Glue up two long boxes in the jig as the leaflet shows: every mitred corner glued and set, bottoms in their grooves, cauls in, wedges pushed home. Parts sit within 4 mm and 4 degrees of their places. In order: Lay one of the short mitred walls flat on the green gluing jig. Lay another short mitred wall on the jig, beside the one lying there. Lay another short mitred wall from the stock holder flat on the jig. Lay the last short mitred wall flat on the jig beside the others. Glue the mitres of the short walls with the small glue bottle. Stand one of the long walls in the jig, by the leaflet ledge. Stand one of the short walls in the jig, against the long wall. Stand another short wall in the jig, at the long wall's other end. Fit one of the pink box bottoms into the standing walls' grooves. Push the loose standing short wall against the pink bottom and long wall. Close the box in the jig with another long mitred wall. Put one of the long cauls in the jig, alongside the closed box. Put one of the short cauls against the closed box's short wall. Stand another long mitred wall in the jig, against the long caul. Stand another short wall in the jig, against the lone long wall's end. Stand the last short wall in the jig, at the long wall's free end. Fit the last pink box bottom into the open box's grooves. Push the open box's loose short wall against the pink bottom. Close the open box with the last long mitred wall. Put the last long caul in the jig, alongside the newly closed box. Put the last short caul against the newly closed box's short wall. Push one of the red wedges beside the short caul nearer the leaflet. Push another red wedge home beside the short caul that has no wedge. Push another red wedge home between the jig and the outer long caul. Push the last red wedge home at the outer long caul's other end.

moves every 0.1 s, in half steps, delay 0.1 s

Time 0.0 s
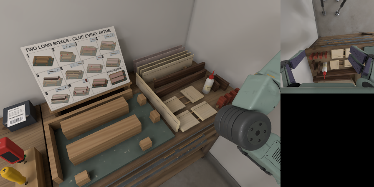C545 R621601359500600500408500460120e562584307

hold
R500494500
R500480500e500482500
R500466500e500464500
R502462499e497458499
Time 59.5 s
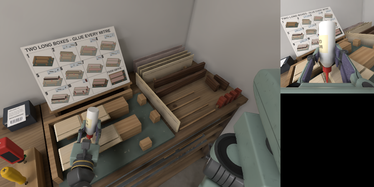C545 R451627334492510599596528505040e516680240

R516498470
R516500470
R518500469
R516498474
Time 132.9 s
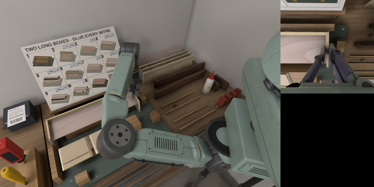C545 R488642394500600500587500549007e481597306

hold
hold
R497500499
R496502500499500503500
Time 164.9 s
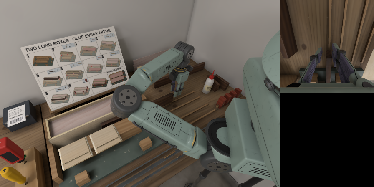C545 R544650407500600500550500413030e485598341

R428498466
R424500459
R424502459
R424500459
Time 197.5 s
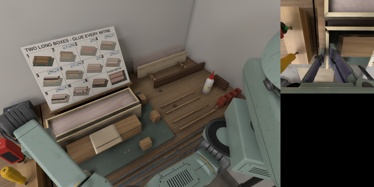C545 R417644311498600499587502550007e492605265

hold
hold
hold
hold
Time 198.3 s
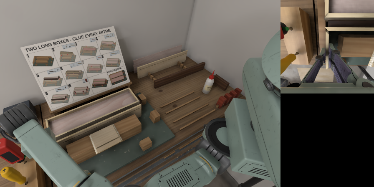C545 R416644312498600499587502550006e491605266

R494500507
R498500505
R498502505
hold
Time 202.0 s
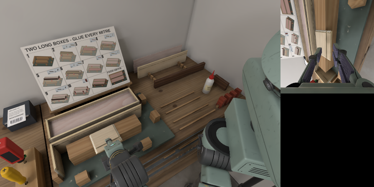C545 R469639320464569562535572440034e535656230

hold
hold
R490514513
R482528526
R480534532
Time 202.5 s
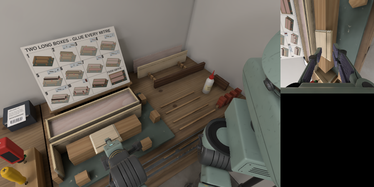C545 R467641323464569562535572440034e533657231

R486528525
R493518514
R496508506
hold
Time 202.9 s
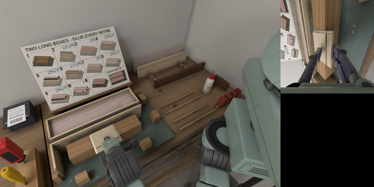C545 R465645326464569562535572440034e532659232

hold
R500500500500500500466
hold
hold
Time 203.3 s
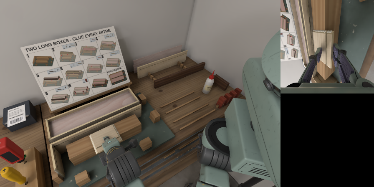C545 R465645326464569562535572440025e531659232

hold
hold
hold
hold
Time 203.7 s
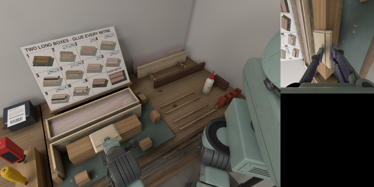C545 R465645326463568563534573441021e532659232

hold
hold
hold
R499500503490500496500
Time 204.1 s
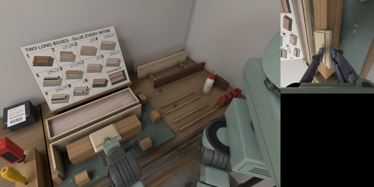C545 R465644326463567564534574442020e532660232

R496488506486500493500
R494470511483500490500
R488456520480500488500
R481444533474500484500
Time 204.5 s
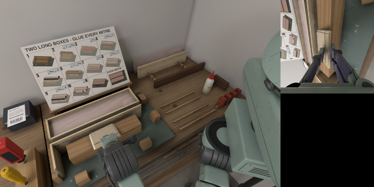C545 R464636328467575557538566435012e525647232

R476434542467500483500
R480438536453500474500
R494446524443496465500
R527452530460474464500
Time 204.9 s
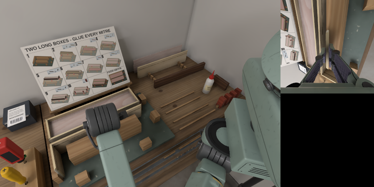C545 R461625334481592534547538421006e507615244

R561460540482448471500
R579470546494430474500
R581476547497428477500
R579482548497428477500e508432536
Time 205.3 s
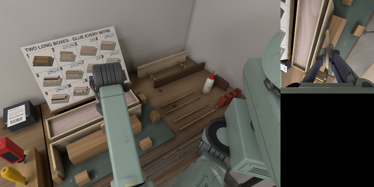C545 R477618344489598517586518452006e507594253

R582482549496428478500e495448543
R582484549494426481500e481462550
R582484549493426481500e471472557
R582484549491426484500e465478563
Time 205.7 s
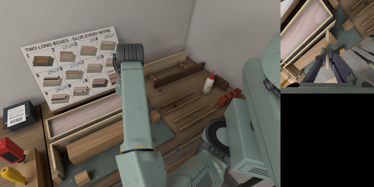C545 R491615353494599510600506495006e504585263

R582490549491426484500e465482568
R576516545491430488500e462498562
R562544538492440490500e459516553
R542576524495460493500e459534533
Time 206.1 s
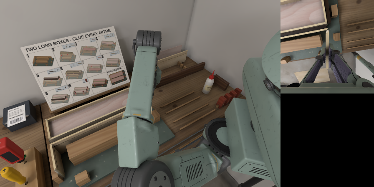C545 R507618362500600502591500542006e497583276

R517592510499482496500e456558513
R505600502499494498500e460566501
R501592502
R501560502
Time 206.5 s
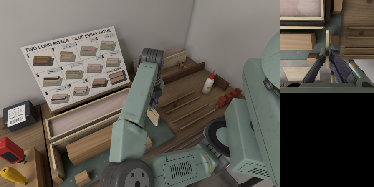C545 R509637364502600500587499550006e489594278

R500528500
hold
R499502498
hold
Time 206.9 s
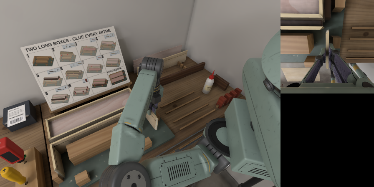C545 R509640364501600501587499550006e489596277

hold
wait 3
R500512506502500499500
R502522510
R501520508
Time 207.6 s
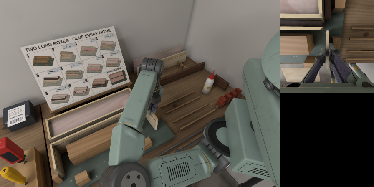C545 R509643365502600501587498550006e488596277

R501512504502500499500
hold
hold
hold
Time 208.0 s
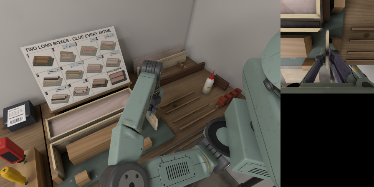C545 R510644365502600502587498550006e488597277

R500502500500500500511
hold
hold
hold
hold
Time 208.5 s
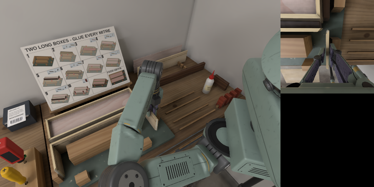C545 R510644365502600502587498550018e488597277

hold
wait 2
R499452503
R500408511500504500500
R507394534501512502500
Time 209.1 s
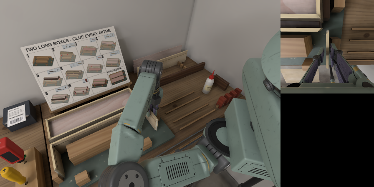C545 R509638366502600502587497549018e489593279

R512418562503522503500
R516456590503532503500
R518488609504538505500e475492615
R521508619505542507500e464524633
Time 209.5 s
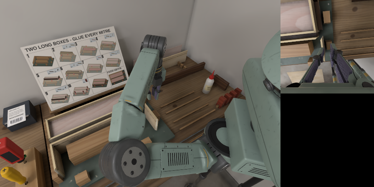C545 R512624380501600504594498534018e487587297

R521512619507542506500e472530630
R522514620507542506500e489518623
R521512619505540507500e504508613
R521512619506540509500
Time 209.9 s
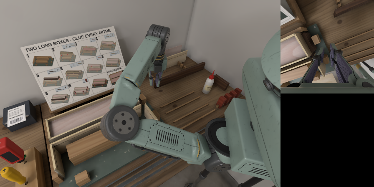C545 R516626404498600507600501505018e484591323

R521512617506542509500
R521512617506542509500
R521512619506542509500
R519514619506540509500
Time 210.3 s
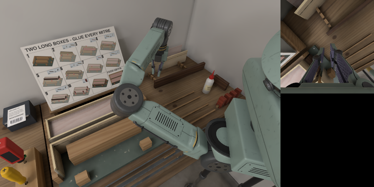C545 R520628428496599510597506476018e489593345

R519514619506540510500
R522512620506542510500
R522512620504542511500
R521512617504542511500
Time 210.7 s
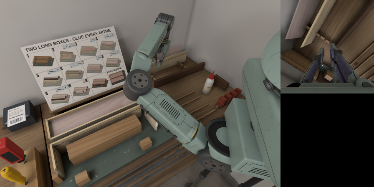C545 R524630452493599514585513450018e500596365

R521512617504540511500
R521512617504540511500
R521512619504540511500
R516510599504534511500
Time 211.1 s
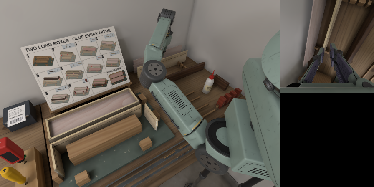C545 R529633476491598517567518428018e518599383

R513508581504528511500
R510506569504524509500
R509506550503516507500
R505504528502510506500
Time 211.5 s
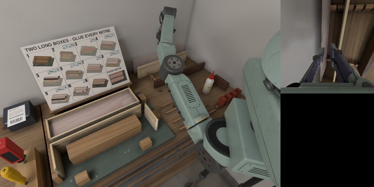C545 R532635492490597520550522416018e540602394

R501500513
hold
hold
hold
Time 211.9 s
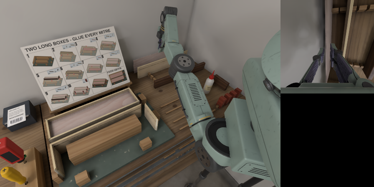C545 R532635494489597521548524416018e543603395

hold
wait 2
R497518503
R495536509
R494546511
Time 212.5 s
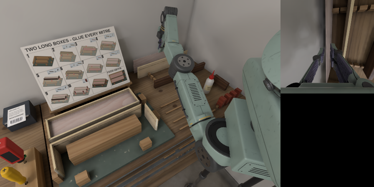C545 R531637494488597521548524416018e542604395

R496536510
R498520505
R499508503
R500504500
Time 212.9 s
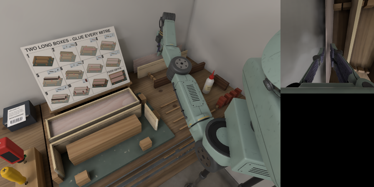C545 R530643496488597521548524416018e541607396

hold
hold
R500500500500500500482
hold
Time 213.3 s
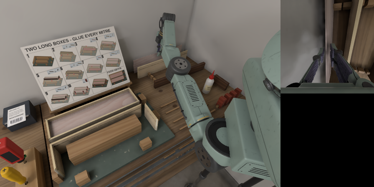C545 R530643496488597521548524416017e540607396

hold
hold
hold
hold
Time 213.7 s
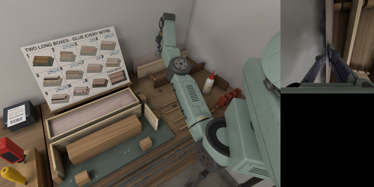C545 R531643496488597521548524416006e541607396

hold
hold
hold
R499488503
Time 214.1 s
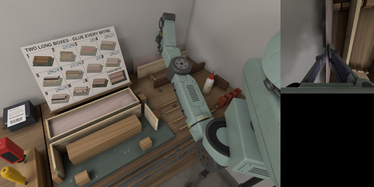C545 R531643495489597520548523415005e541607396

R502472499
R505444491
R506426489
R505436491
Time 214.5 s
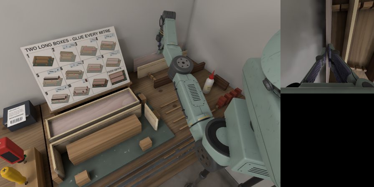C545 R531634494489597521548523415004e545603395

R505460491
R508454477
R513434458
R519432439
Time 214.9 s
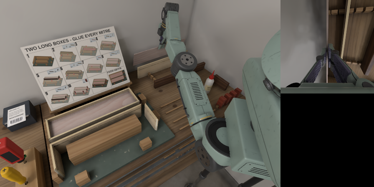C545 R533626491488597521548524416003e540597392

R524446424
R525462412
R527468399
R526474391
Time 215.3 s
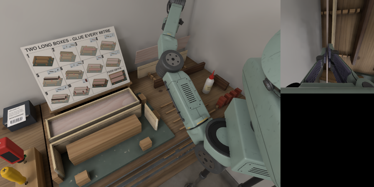C545 R538615475487597522548525416003e520589379

R522480388
R521482384e436484431
R517486386
R512490383
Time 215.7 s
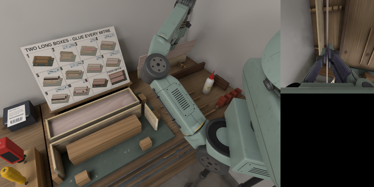C545 R542611452488597522548526416003e506585364

R505494384
R500496382
R495498384
R489498386
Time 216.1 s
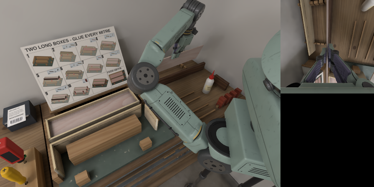C545 R543610426488597522548525416003e496584347

R485500386e456514423
R478500386e458520422
R473502388e462524420
R467502390e464530415
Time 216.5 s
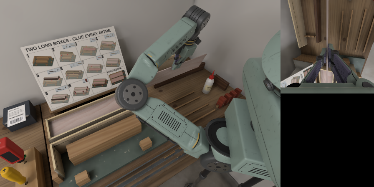C545 R540610405488597522548525416003e487587330

R460500393e469534411
R454500396e479522388
R447500394e493514367
R444500397e509506350
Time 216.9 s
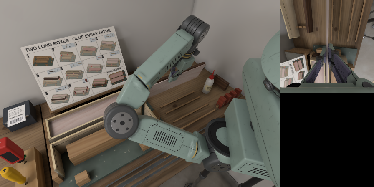C545 R531611383488597522548525416003e483592307

R440502403e526504343
R434502406e536512348
R428500406e545522357
R423500410e557520368
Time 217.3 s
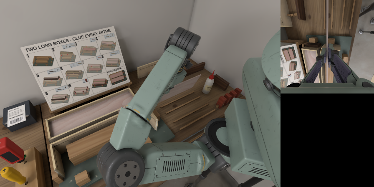C545 R517611361488597521548524416003e489596277

R419502416e572512372
R419504420503498503500e582512381
R417504426514498509500e589526387
R411504428526498516500e586554393
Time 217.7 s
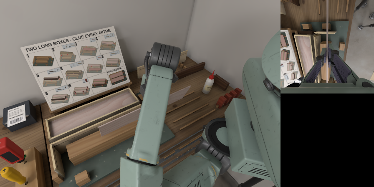C545 R502612346487596523548526416003e505600251

R408508431534500521500e581586401
R408512436543500526500e567626415
R416516445549500530500
R425520457553498531500
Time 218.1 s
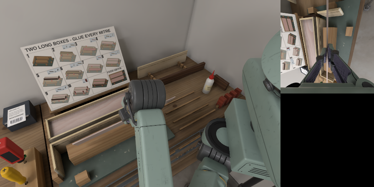C545 R483614332473584547541554427003e519624234

R439528466553498531500
R454542475550500529500
R470564484544500524500
R482568492533500517500
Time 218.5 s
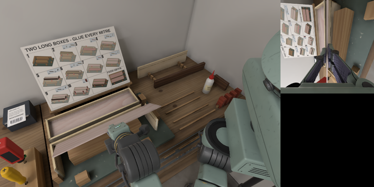C545 R471624325458551575525586456003e529665235

R493544498517500510500
R498518501506500504500
hold
hold
